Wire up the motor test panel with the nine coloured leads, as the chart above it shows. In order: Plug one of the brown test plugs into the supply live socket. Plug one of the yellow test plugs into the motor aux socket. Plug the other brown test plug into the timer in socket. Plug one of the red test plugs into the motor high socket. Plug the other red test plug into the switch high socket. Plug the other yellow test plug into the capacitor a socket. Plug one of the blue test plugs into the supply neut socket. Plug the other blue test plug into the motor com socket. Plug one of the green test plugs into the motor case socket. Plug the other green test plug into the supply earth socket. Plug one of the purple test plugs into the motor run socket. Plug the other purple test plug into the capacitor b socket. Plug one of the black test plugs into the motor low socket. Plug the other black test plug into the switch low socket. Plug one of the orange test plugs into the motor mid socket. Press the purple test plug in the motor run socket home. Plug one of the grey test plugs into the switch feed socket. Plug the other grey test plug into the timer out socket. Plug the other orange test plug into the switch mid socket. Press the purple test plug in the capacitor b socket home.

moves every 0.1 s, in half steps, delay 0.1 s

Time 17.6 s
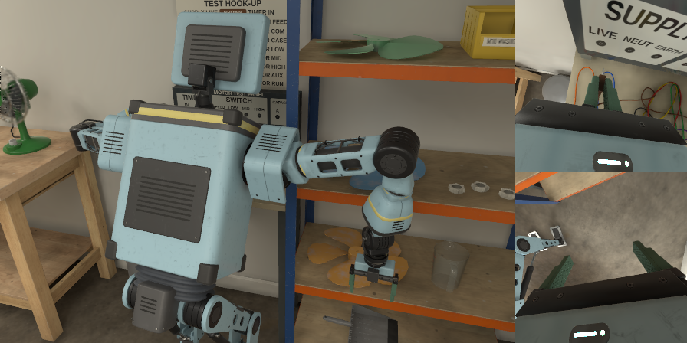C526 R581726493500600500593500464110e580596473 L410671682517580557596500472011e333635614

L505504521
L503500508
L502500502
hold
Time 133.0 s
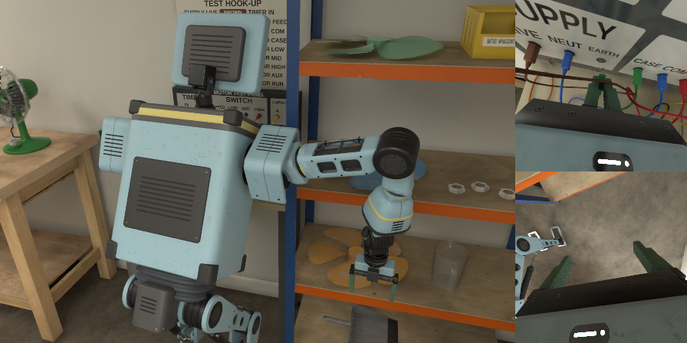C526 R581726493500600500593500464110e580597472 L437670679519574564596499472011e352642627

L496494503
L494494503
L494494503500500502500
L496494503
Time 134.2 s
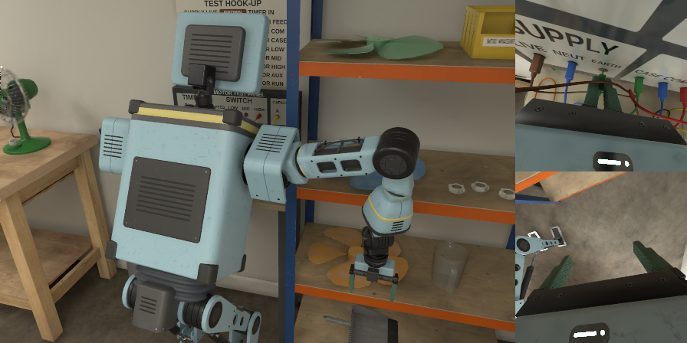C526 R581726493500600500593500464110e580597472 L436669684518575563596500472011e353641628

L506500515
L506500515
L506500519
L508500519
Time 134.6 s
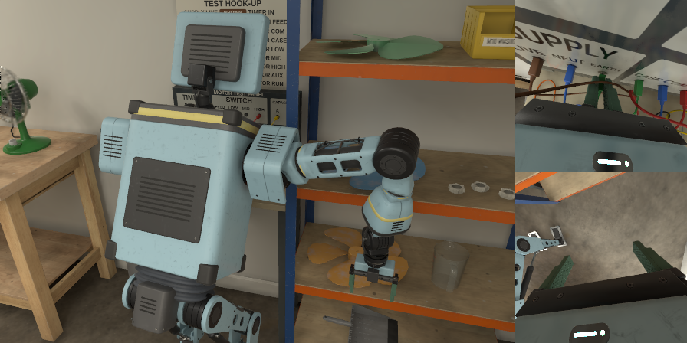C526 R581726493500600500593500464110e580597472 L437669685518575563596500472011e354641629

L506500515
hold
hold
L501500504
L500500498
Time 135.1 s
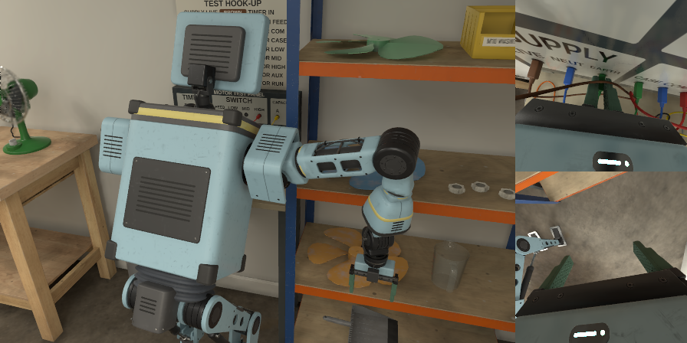C526 R581726493500600500593500464110e580597472 L437669685518575564596500472011e355641629

L501500496
hold
hold
L502500498498500500513
L501496496
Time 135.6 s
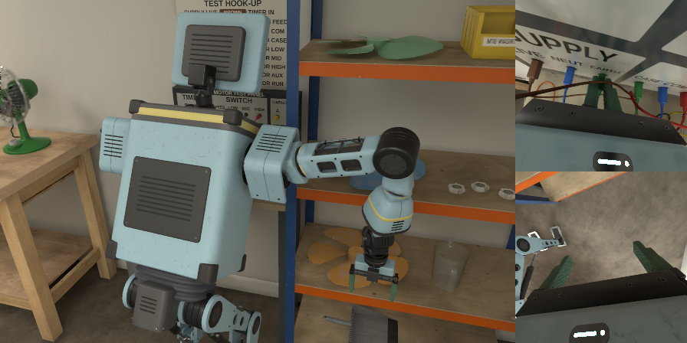C526 R581726493500600500593500464110e580597472 L437669685518575564596500473012e354641629

L496480481
L489460464
L482442441
L482438423500504500500e473468490
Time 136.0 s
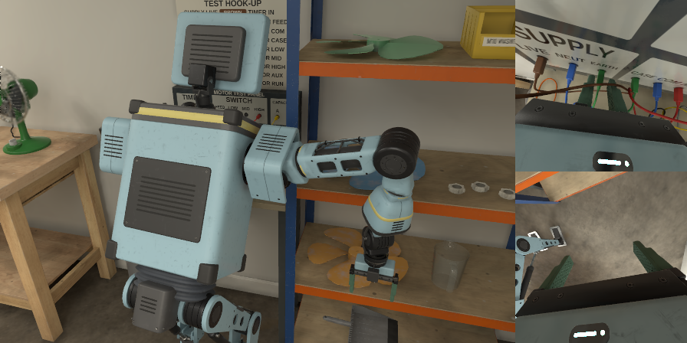C526 R581726493500600500593500464110e580597472 L435663680518575564596500472024e351638628

L507464414500516500500e483478494
L538500412500530500500
L573522425498544500500
L597530440498552500500
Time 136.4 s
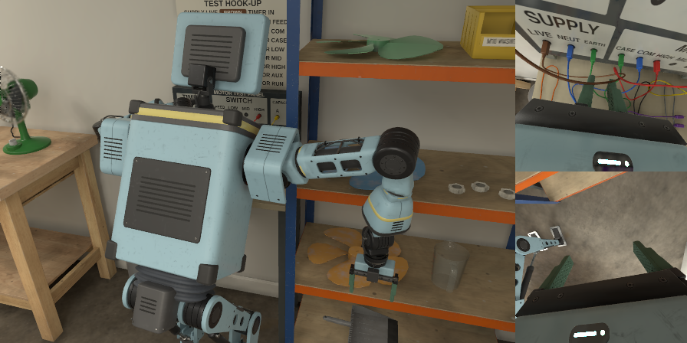C526 R581726493500600500593500464110e580597472 L439658662528575560591500458024e350637627

L606532450500556500500
L606532450500558500500e546518520
L606530450500558500500
L606528450500558498500
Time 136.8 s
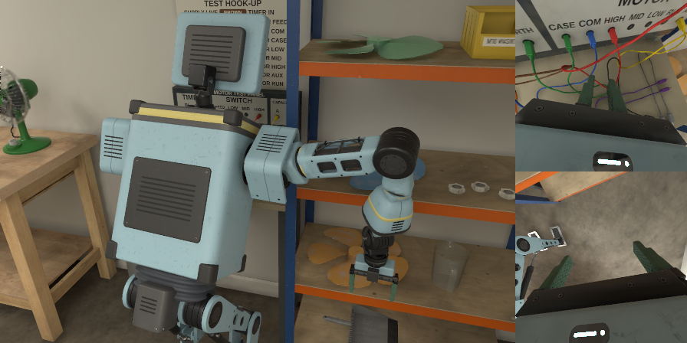C526 R581726493500600500593500464110e580596472 L462665650550575543565500424024e362642632

L606530448500558498500
L606532448500558500500
L606532450500558500500e578514517
L604530449498556498500e583510513
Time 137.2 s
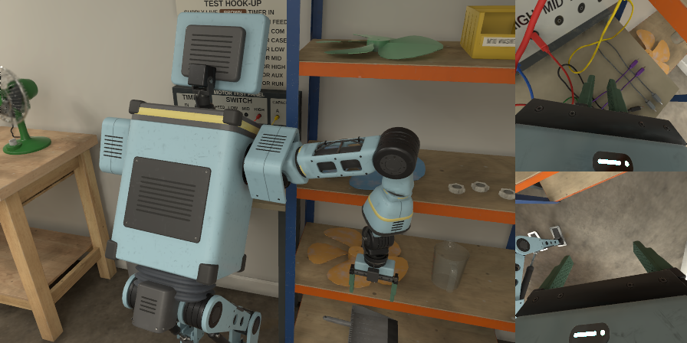C526 R581726493500600500593500464110e580597472 L485671639564575518527500404024e377646636

L603528451498556498500
L597528455500552498500
L573522465500540500500
L546514476500526500500
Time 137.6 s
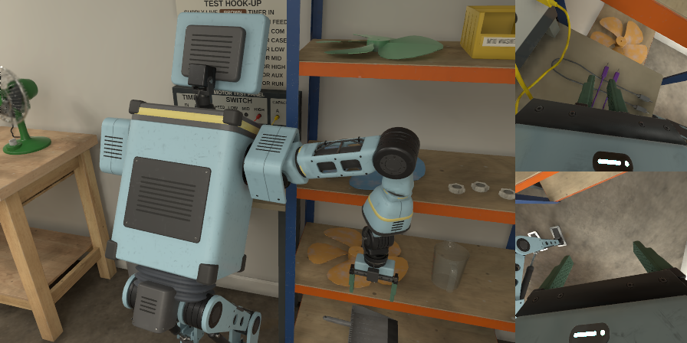C526 R581726493500600500593500464110e580597472 L507678629566574491488499401024e396649637

L522506489500514500500
L508502497
L502500500
L500500500
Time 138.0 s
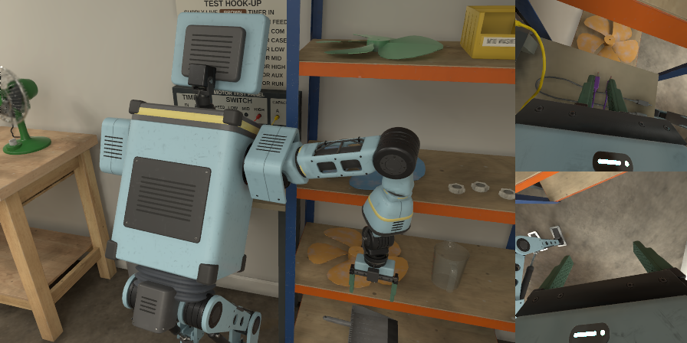C526 R581726493500600500593500464110e580597472 L511679627565575485479499402024e399649636

hold
hold
L504520501
L508540503502500498500
L512556504
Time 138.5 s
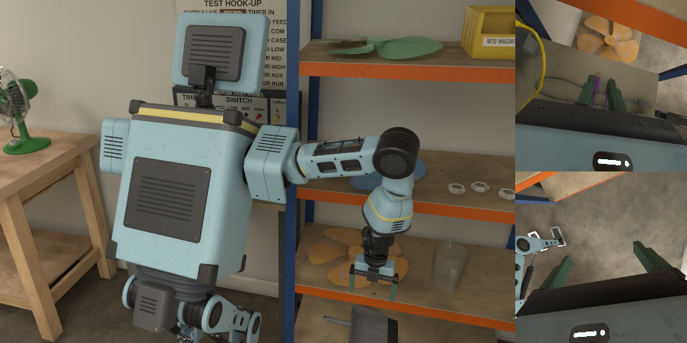C526 R581726493500600500593500464110e580597472 L512682627565575485479499402024e400652636

L512562502e506524489
L508550501
L504534499
L502518498
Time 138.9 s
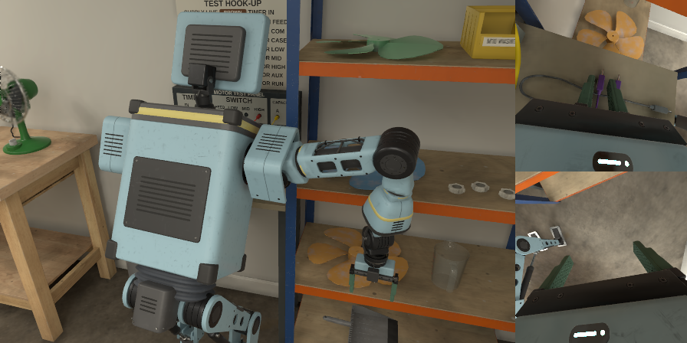C526 R581726493500600500593500464110e580597472 L514694627565574486479500402024e401656634

hold
hold
L502502500500498500476
hold
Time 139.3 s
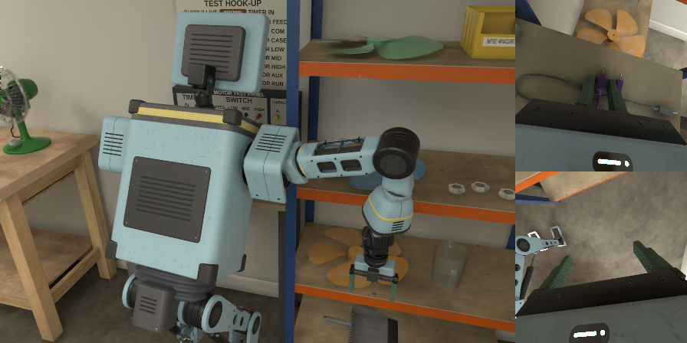C526 R581726493500600500593500464110e580597472 L514694627566574487480501402011e401656633

hold
hold
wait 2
L500480500
L500454502500498500500
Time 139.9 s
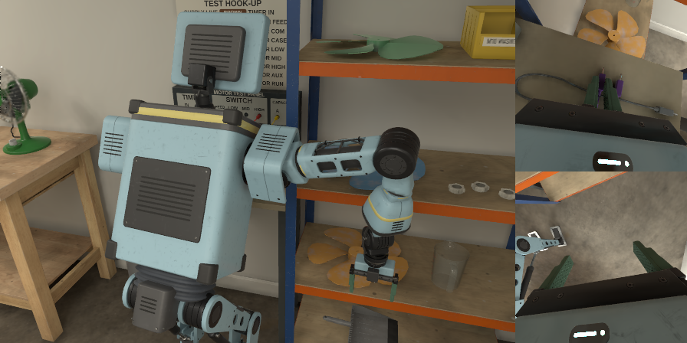C526 R581726493500600500593500464110e580597472 L514693627566574487480500402011e401656634

L501428508500482500500
L500418514500462500500
L501436522500440500500e511486506
L500460528500426500500e527502498
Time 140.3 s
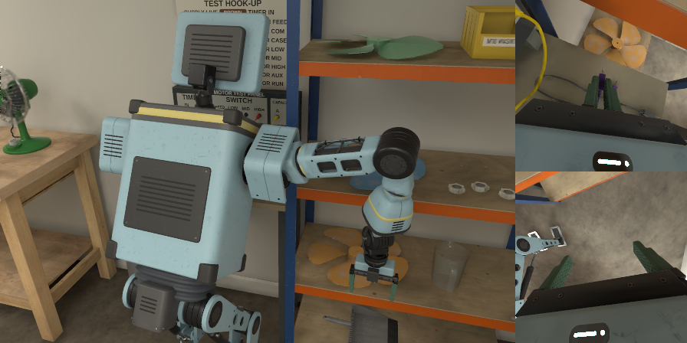C526 R581726493500600500593500464110e580597472 L514678630567574505506501400011e402650636

L500476528498418500500
L500476532500416500500
L500480530500418500500
L500478532500418500500
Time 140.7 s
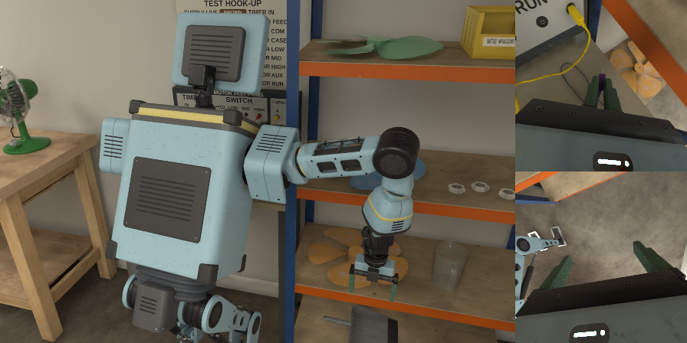C526 R581726493500600500593500464110e580596472 L514673636556574537556500417011e413651634

L499480534500418502500e586482477
L503484541500422502500e584476475
L510494558502442500500e563480480
L515506571502464500500e538486487
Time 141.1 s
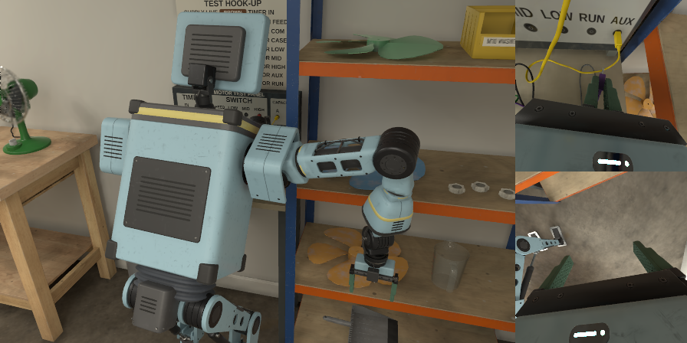C526 R581726493500600500593500464110e580597472 L515669646524574562594499465011e429648629

L512510560500484500500
L511508540500496500500
L507506521
L505502509
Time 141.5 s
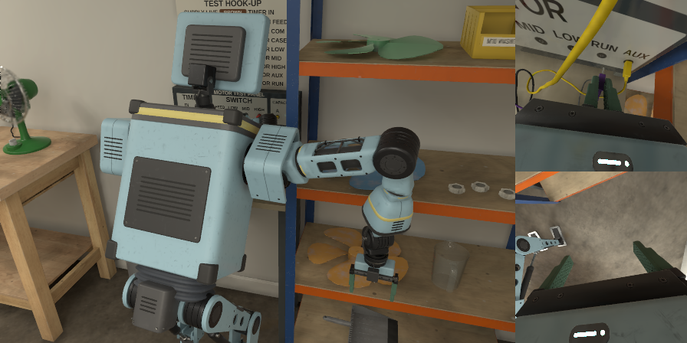C526 R581726493500600500593500464110e580597472 L517671656519574564596500472011e432646628

L501500504
hold
hold
hold
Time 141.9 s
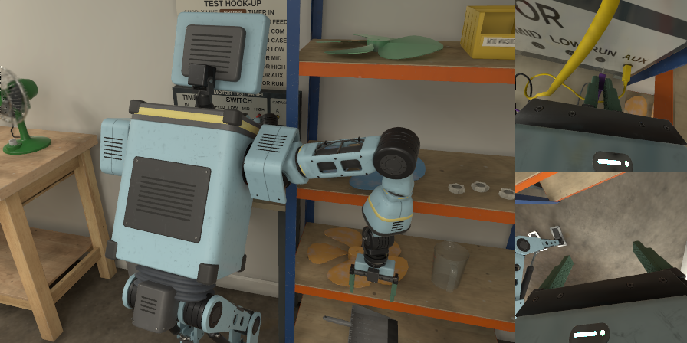C526 R581726493500600500593500464110e580597472 L517671656519574564596500472011e432646628

L498500500
L496498501
L496496501
L496494503
L494494503
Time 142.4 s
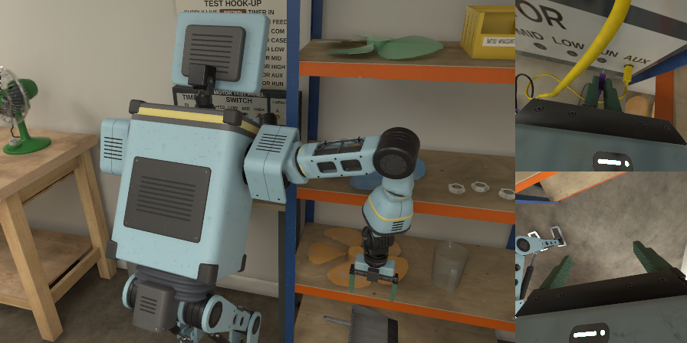C526 R581726493500600500593500464110e580597472 L516670657519574564596500471011e431646628

L494494503498498500500
L495496505
L499498508
L503500510
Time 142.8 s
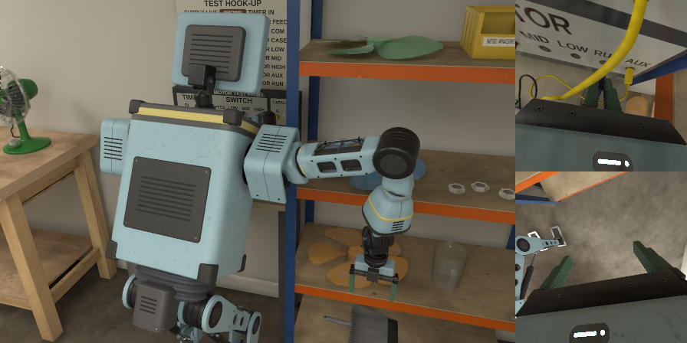C526 R581726493500600500593500464110e580597472 L515669657519575564596499472011e430646629

L505500511
L503500510
L503500510
L503500510
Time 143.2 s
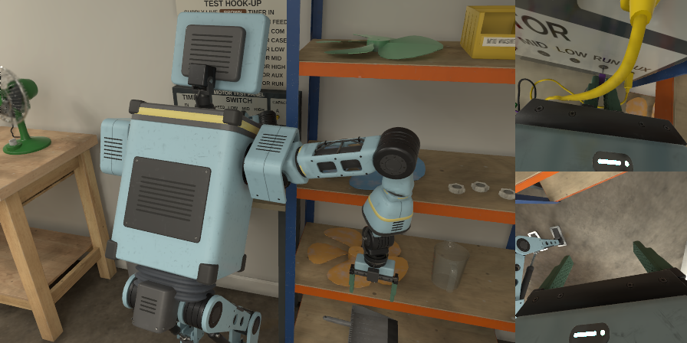C526 R581726493500600500593500464110e580597472 L516669660519575564596499472011e431645629

L503500510
L504500513
L504500515
L504500515
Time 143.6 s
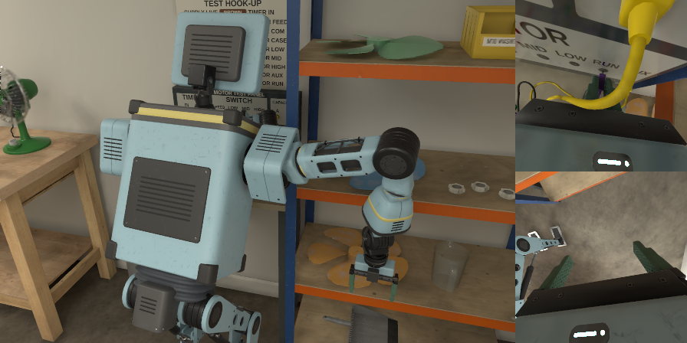C526 R581726493500600500593500464110e580597472 L516669661519575563596500472011e431645629

L506500517
L506500517
hold
hold
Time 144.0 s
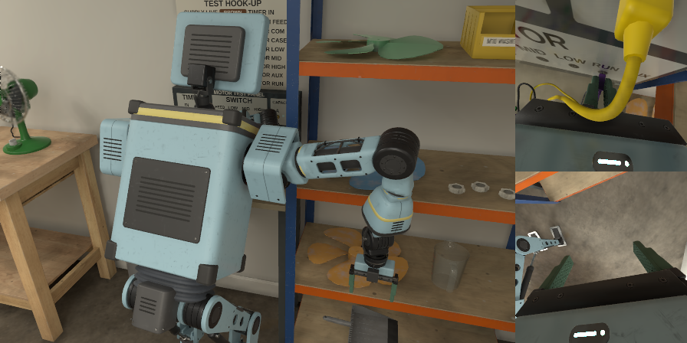C526 R581726493500600500593500464110e580597472 L516669662518576563596500473011e432645628

hold
L506500517
L505500521
L507500525
L507500525
L507500521
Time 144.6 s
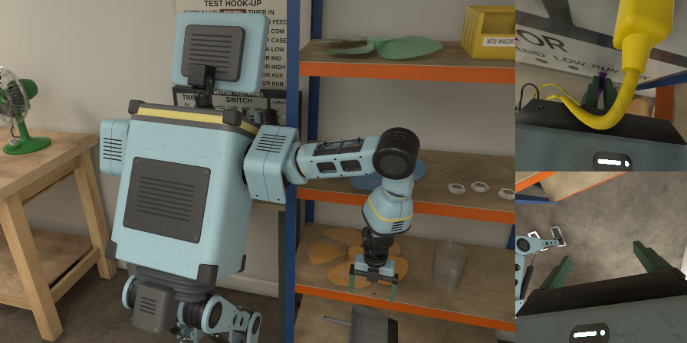C526 R581726493500600500593500464110e580597472 L517669663518576563596500473011e432644628

hold
hold
L503500510
L500500500
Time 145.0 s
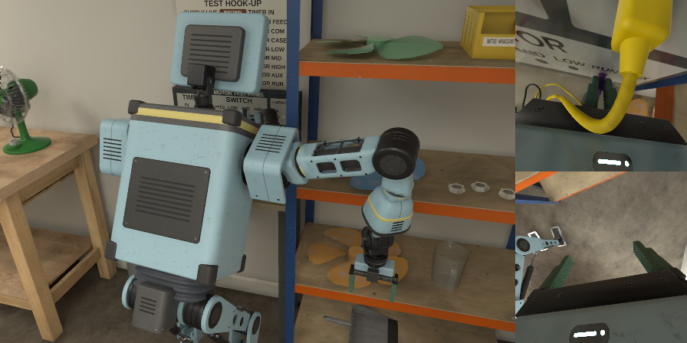C526 R581726493500600500593500464110e580597472 L517669663518576563596500473011e432645628

L500500498
hold
hold
hold
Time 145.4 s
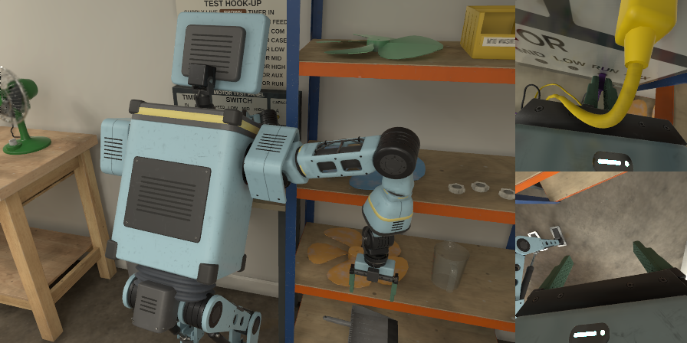C526 R581726493500600500593500464110e580597472 L517669663519575564596499472011e431645628

hold
L501500496
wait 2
L500498498500502500513
L501496496
L494482483e499486506
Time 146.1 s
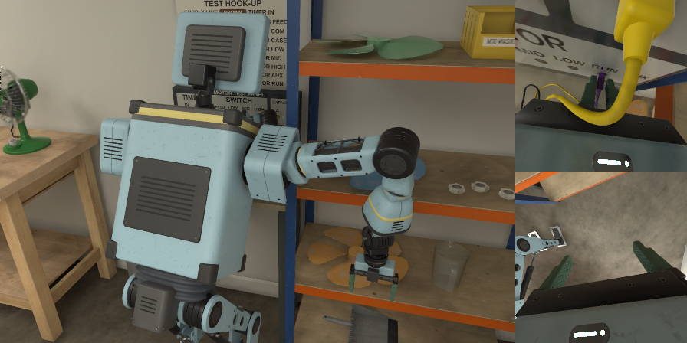C526 R581726493500600500593500464110e580597472 L517669662519574564596500472024e431645628

L490464466
L483444445
L479438429500502502500
L477464416500518502500
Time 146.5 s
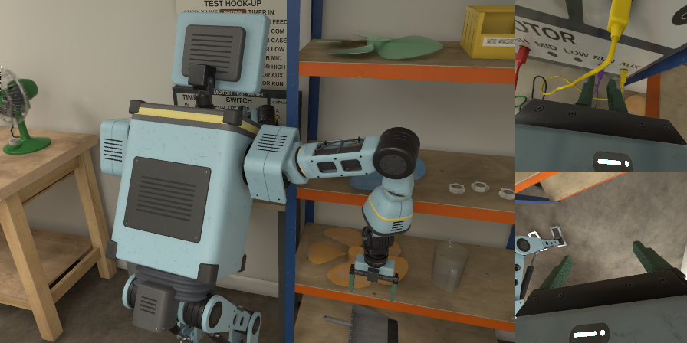C526 R581726493500600500593500464110e580597472 L513657649521574564595500469024e431641630

L479502414500540500500e460520513
L483530431500562500500e433530521
L491542448498578502500e414534523
L494548455498586502500e409534518
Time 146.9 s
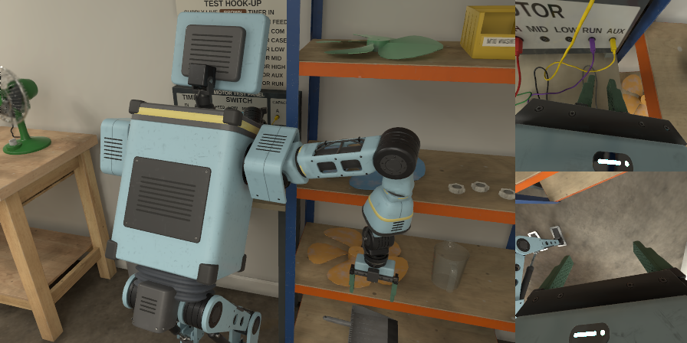C526 R581726493500600500593500464110e580597472 L510662636544574550575500434024e418647634

L496546455500588500500e412528512
L496546455500588500500
L496544455498586500500
L496544457498584500500
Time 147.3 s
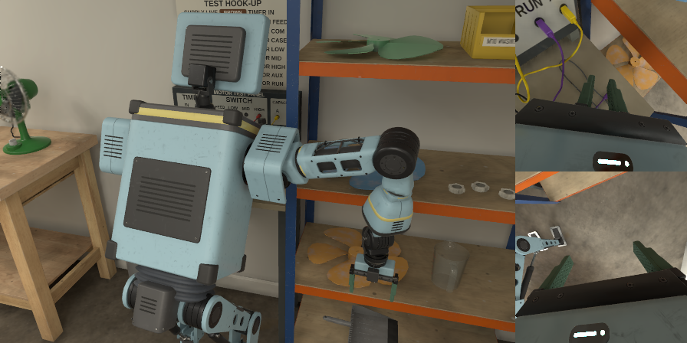C526 R581726493500600500593500464110e580597472 L509672626565575514521501402024e402652635

L495542461500580498500
L496530469498560498500
L496520481498538498500
L499510490500520500500
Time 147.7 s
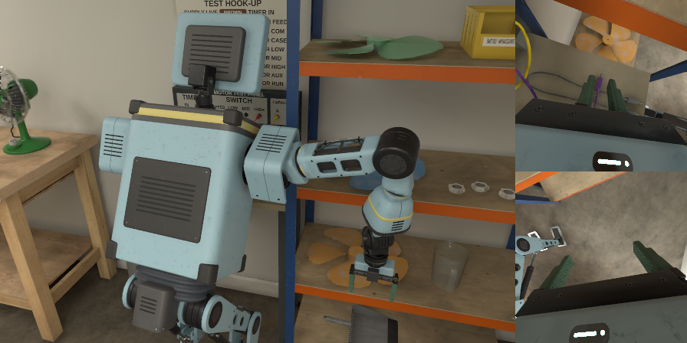C526 R581726493500600500593500464110e580597472 L508678620565574484476500403024e398654635

L501506496500508500500
hold
hold
hold
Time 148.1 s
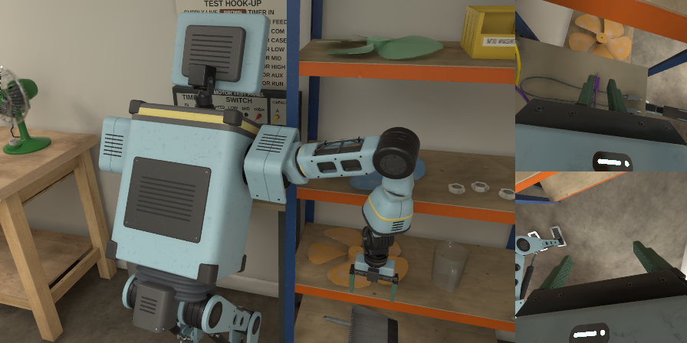C526 R581726493500600500593500464110e580597472 L508679619565574482473500404024e398654635

hold
hold
L500500502
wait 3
L504520501500498500500
L508540501500496500500
L510556499500492502500e503522490
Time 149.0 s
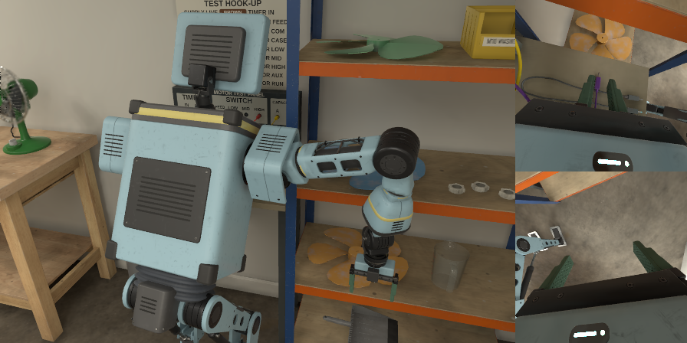C526 R581726493500600500593500464110e580597472 L509682619565574483474500404024e398656634

L510560499500492500500e504522488
L508550499
L504534501500498500500
L502516500
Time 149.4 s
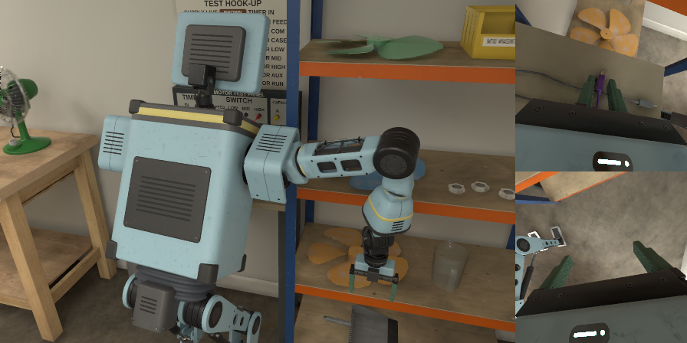C526 R581726493500600500593500464110e580597472 L511693619565574485477500403024e399660632

hold
hold
L500502500500500500476
hold
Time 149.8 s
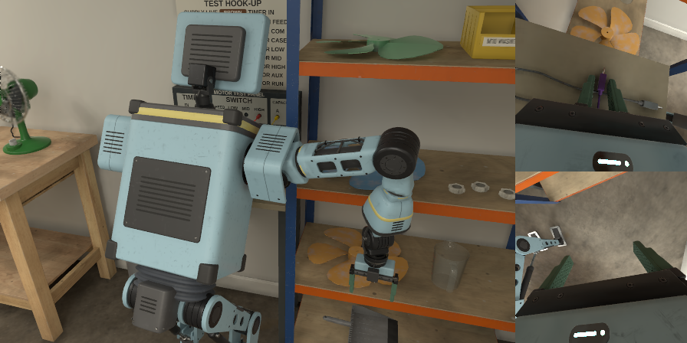C526 R581726493500600500593500464110e580597472 L511694620565574485478500402012e399661632

hold
hold
hold
hold
L500476498
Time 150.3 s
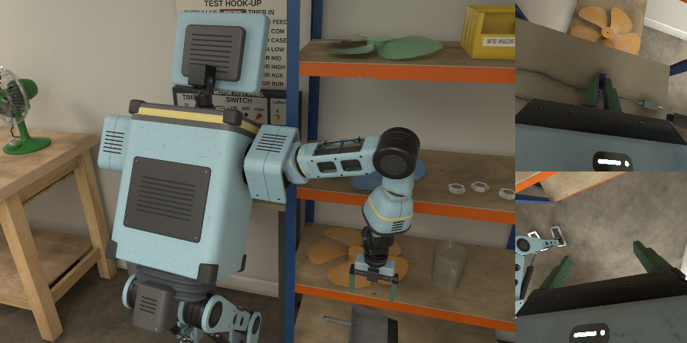C526 R581726493500600500593500464110e580597472 L511694619565574485478500402011e399661632

L502448500500498500500
L507416509500486500500
L510400515500468500500
L519398525500444500500e539466509
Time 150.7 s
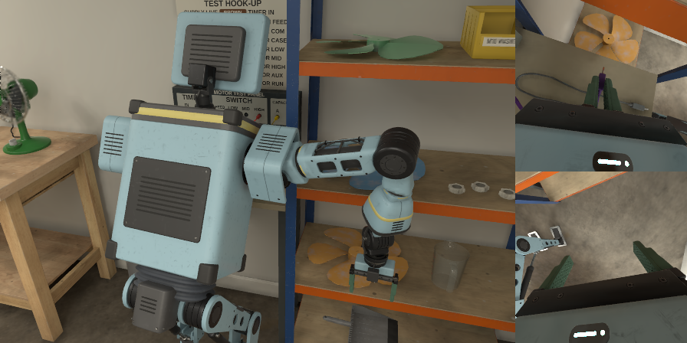C526 R581726493500600500593500464110e580597472 L512675622567574497495500400011e401654634

L526406534500424500500
L529410540500416500500
L529410542500414500500
L529412542500412500500
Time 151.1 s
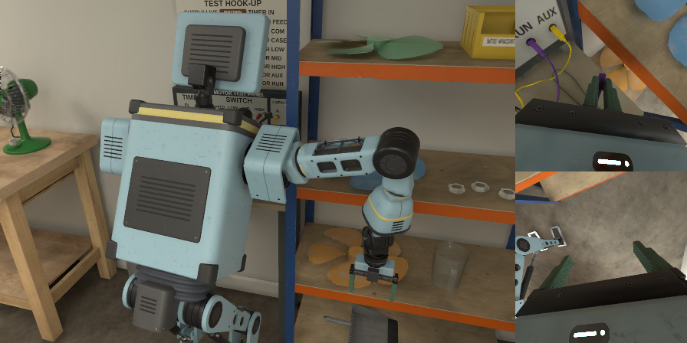C526 R581726493500600500593500464110e580597472 L518656630557574535554499416011e417645634

L527414540502412500500
L522416543502414502500e606418464
L520422549500418502500e588394463
L526448562502440500500e561406468
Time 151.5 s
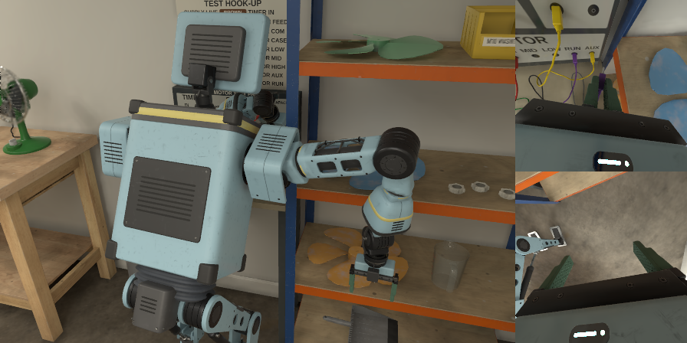C526 R581726493500600500593500464110e580597472 L523640639529575559590500457011e438627628

L531476573502464500500e540448471
L524496564500484498500e524478483
L516506545
L509508523
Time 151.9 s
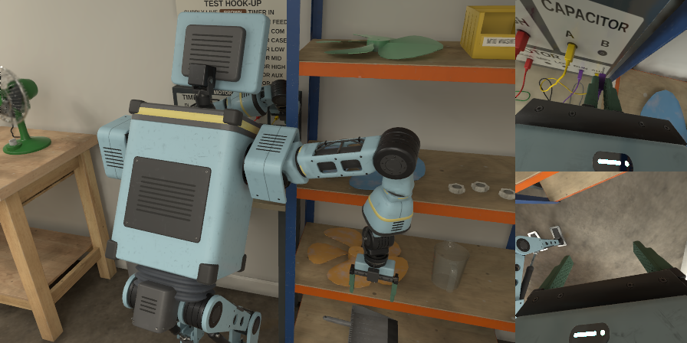C526 R581726493500600500593500464110e580597472 L528638651519575564596499473011e445620623

L505504511
hold
hold
L500500500
hold
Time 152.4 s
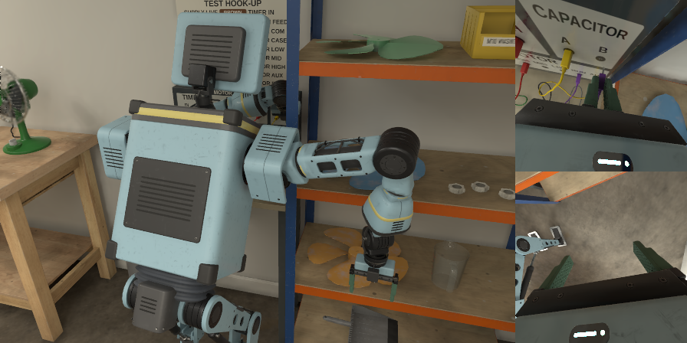C526 R581726493500600500593500464110e580597472 L529638652519574564596499472011e445620623

hold
L498498502
L496496503
L494494503498500502500
L494494503
L496494503
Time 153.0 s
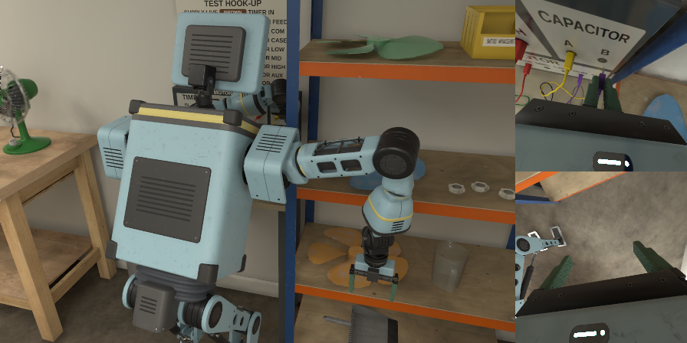C526 R581726493500600500593500464110e580597472 L527637653519575563596500472011e444619624

L495496505
L497498508498500500500
L501500508
L503500508
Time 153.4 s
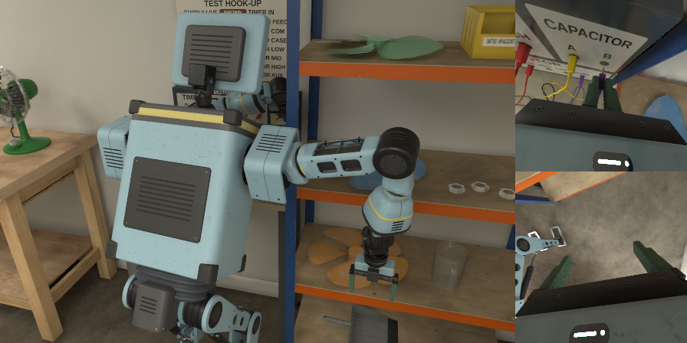C526 R581726493500600500593500464110e580597472 L527637655519576562596499472011e444619624

L505500509
L505500511
L503498510
L502498512
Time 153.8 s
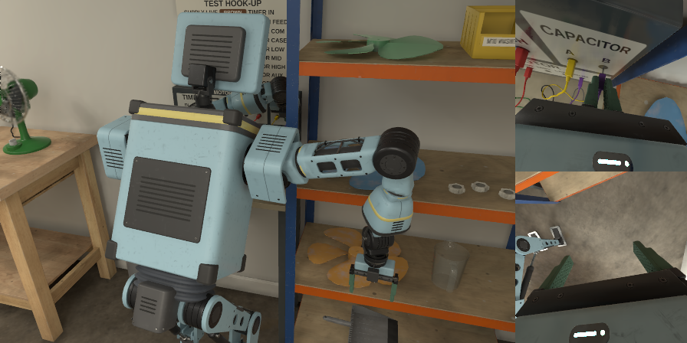C526 R581726493500600500593500464110e580597472 L527637656518576562596500472011e444619623

L504500513
L504500515
L506500515
L506500515
